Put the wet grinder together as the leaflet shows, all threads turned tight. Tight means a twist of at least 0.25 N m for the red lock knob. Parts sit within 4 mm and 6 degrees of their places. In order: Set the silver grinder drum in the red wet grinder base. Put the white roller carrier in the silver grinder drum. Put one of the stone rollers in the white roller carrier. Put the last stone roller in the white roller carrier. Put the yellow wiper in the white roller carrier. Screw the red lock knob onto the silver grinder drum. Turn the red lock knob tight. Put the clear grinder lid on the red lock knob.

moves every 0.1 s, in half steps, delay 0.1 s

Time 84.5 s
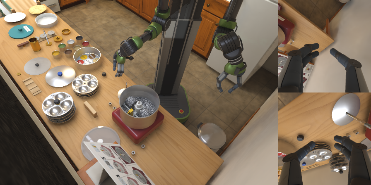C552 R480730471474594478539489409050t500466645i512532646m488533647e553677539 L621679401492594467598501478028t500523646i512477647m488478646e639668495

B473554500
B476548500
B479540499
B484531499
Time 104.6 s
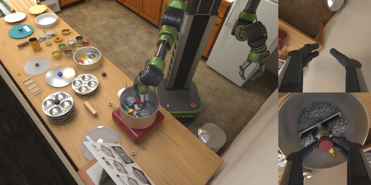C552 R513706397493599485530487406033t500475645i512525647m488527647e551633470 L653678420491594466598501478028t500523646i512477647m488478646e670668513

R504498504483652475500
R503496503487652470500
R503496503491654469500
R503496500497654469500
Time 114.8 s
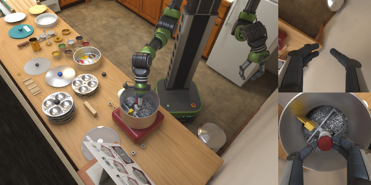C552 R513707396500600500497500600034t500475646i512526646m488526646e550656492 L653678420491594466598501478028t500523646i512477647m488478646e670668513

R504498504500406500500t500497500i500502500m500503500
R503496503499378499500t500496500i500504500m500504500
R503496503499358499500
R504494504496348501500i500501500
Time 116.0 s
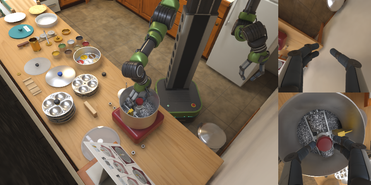C552 R513707396492598482423482438045t500468646i512530646m488530646e540631473 L653678420491594466598501478028t500523646i512477647m488478646e670668513

R504496507512344528500
R503494506517344525500
R501494504522342524500
R500494503526342519500
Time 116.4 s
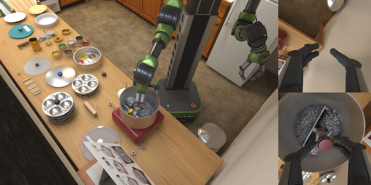C552 R513707396493598481499481402045t500468646i512530646m488530646e546630470 L653678420491594466598501478028t500523646i512477647m488478646e670668513

R500496503530342515500
R499496501531342508500
R499496501530340504500
R500496503523340502500
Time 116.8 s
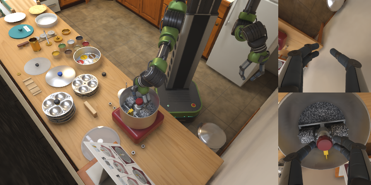C552 R513707396499600492575496434045t500468646i512530646m488530646e552635471 L653678420491594466598501478028t500523646i512477647m488478646e670668513

R500496503513340504500
R500496506504340504500
R500496506500344506500
R499494504499360504500
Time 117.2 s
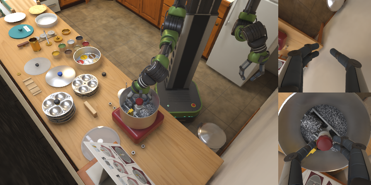C552 R513707396502600500599498515045t500468646i512530646m488530646e556648480 L653678420491594466598501478028t500523646i512477647m488478646e670668513

R499494501497384506500
R499494501497422503500
hold
hold
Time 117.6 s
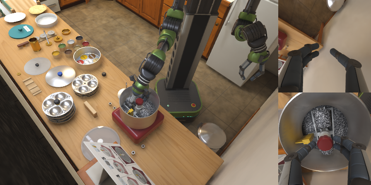C552 R513706396500600500573500568045t500468646i512530646m488530646e556656489 L653678420491594466598501478028t500523646i512477647m488478646e670668513

R503498503
hold
hold
Rt500505500i500496500m500496500
Rt500506500i500495500m500495500
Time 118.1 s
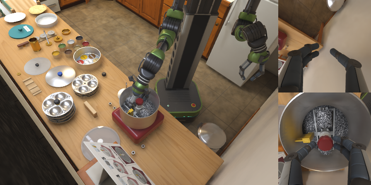C552 R513706396500600500570500572045t500468646i512530646m488530646e555657490 L653678420491594466598501478028t500523646i512477647m488478646e670668513

hold
Rt500505499i500495500m500495500
Rt500502499i500499500m500499500
Rt500506498i500497499m500497499
Rt500509498i500495499m500494499
Rt500509497i500494498m500494498
R503498503500504500500t500509498i500494499m500493499
R503498503500528500500i500493499
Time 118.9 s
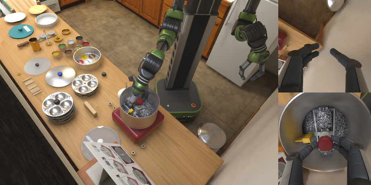C552 R513707396500600500570500571034t500474645i512526646m488526646e555657490 L653678420491594466598501478028t500523646i512477647m488478646e670668513

R501498504500558500500
R503498506500594500500
R501498504500622500500
R501498504500640503500
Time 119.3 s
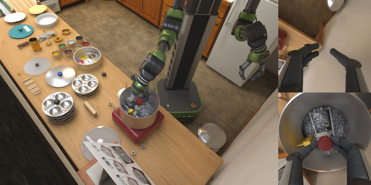C552 R513707396501600500585499552034t500474645i512525647m488526647e556655487 L653678420491594466598501478028t500523646i512477647m488478646e670668513

R501498504500650503500
R503498506494654503500
R503498508486654503500
R503498508479654502500
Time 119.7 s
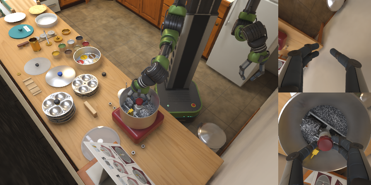C552 R513707396501600498597498477034t500474645i512525647m488525647e555643476 L653678420491594466598501478028t500523646i512477647m488478646e670668513

R504500510476654499500
R504500510476654493500
R504500507476654488500
R504500507479654482500
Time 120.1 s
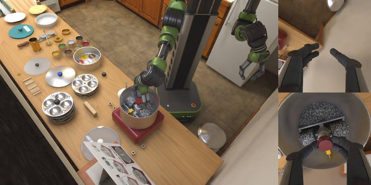C552 R513707397495599487549491413034t500474645i512525647m488526647e551633470 L653678420491594466598501478028t500523646i512477647m488478646e670668513

R506498506480652478500
R504498504484652473500
R503498503488652469500
R501496501495652468500
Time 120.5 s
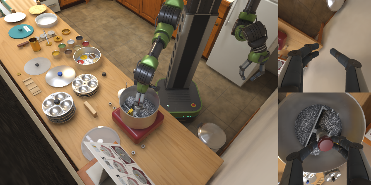C552 R514707397491598481469479407034t500474645i512525647m488526647e545629470 L653678420491594466598501478028t500523646i512477647m488478646e670668513

R501496501500652469500
R501496499507654470500
R501496499511654472500
R501496499514656474500
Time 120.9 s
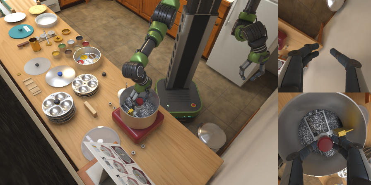C552 R514707396492599487409488461034t500474645i512525647m488525647e540630473 L653678420491594466598501478028t500523646i512477647m488478646e670668513

R503496500514656477500
R503496500510656484500
R501496501503654489500
R503496503497654494500i500497499m500494498
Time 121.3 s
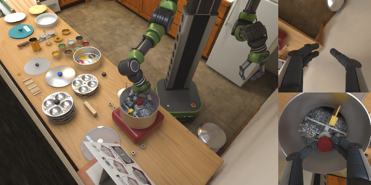C552 R513707396498600500409498541034t500473646i512524646m488525647e540640479 L653678420491594467598501478028t500523646i512477647m488478646e670668513

R503496503496652499500
R503494503496636499500
R503494500494614500500
R503494500494576500500
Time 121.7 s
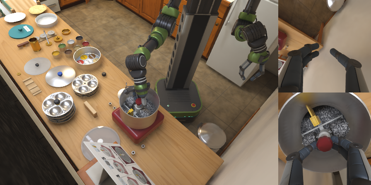C552 R513707396500600502467498594034t500473646i512524646m488525646e547653489 L653678420491594467598501478028t500523646i512477647m488478646e670668513

R503494500494542500500
hold
hold
Rt500506498i500498499m500496499
